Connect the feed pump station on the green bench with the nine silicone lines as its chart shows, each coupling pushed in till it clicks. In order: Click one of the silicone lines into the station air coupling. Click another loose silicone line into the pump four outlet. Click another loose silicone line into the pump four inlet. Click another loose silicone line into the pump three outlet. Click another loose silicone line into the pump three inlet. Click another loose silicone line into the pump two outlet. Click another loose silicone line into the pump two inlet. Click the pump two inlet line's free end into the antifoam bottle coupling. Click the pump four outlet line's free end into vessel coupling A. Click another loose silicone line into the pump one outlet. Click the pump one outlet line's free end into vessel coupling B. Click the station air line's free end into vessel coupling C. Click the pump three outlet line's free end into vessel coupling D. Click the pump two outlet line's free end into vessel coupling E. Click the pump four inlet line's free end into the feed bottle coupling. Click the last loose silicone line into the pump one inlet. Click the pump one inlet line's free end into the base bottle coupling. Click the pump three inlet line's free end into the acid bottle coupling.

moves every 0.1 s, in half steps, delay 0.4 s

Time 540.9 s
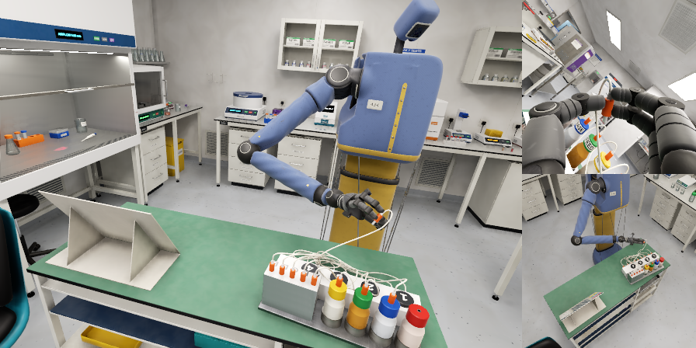C522 R601608439523474406428431502006t500484658i515512659m485513660e497610583

R528502461509532460500e654572454
R531500460510532463500e662564460
R534502458509526468500e669562478
R534502458508520477500e655552496
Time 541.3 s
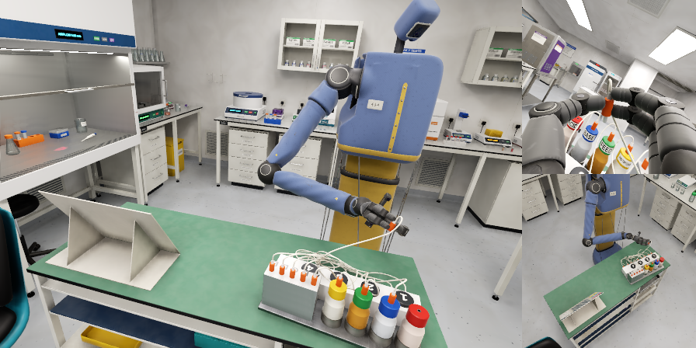C522 R606608428493472404411458519006t500484658i515512659m485513660e523629570

R525504469e608534503
R516500479e556516503
hold
hold
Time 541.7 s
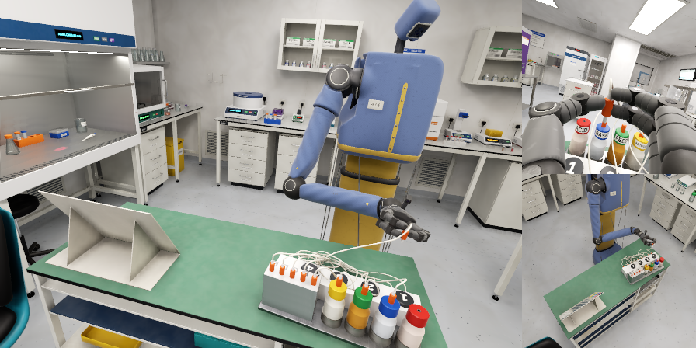C522 R611609420470481406408478534006t500484658i515512659m485513660e556643563

hold
hold
hold
R503500488
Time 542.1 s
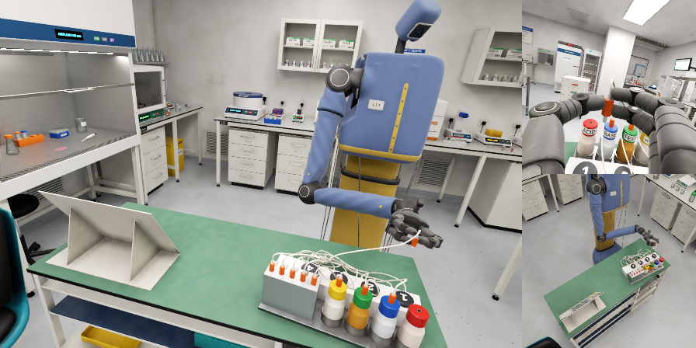C522 R615610413462486408409484539006t500484658i515512659m485513660e571648563

R501502472
R501506451
R501510432e511482454
R497514424e509478449
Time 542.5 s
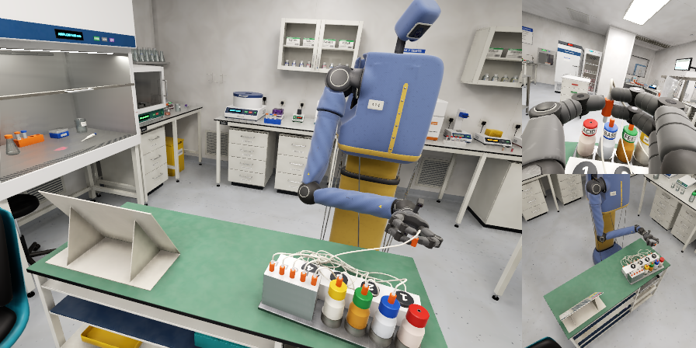C522 R615610413463487408409484539006t500484658i515512659m485513660e571648563

R492518424e507480452
R488526430e504482460
R485534435e503484466
R484546447503498499500e504488476
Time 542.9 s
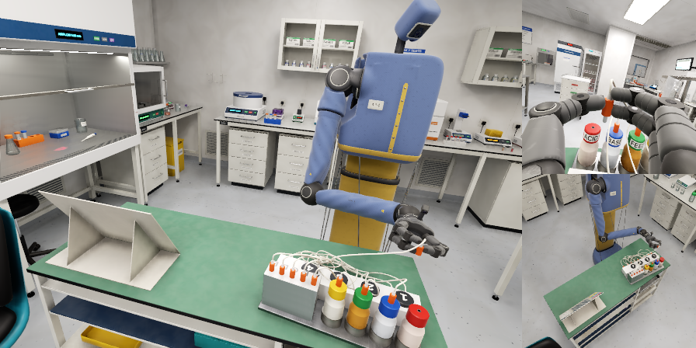C522 R615611403462486408410484540006t500484658i515512659m485513660e573646557

R489556462e504494486
R494550477e504498493
R498534489e503500495
R499516497
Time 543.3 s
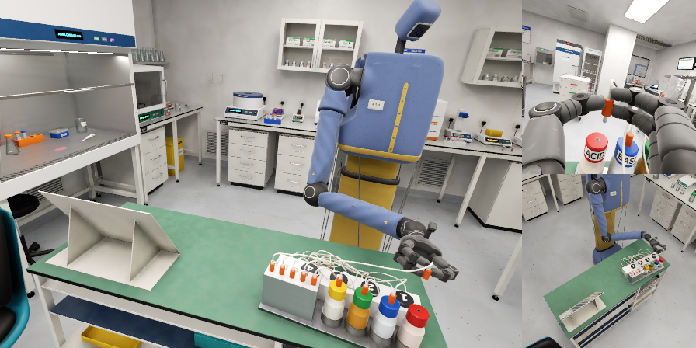C522 R611617387462486409410484540006t500484658i515512659m485513660e575642548

hold
hold
hold
R502506501496500500500
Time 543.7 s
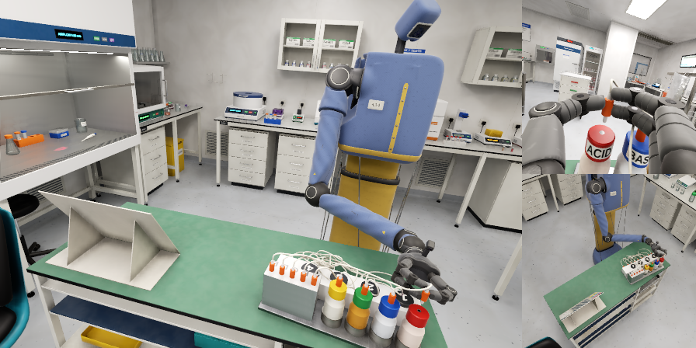C522 R609628381462487408410484540006t500484658i515512659m485513660e576641546

R502512501491500499500
R503510502493500500500
hold
hold
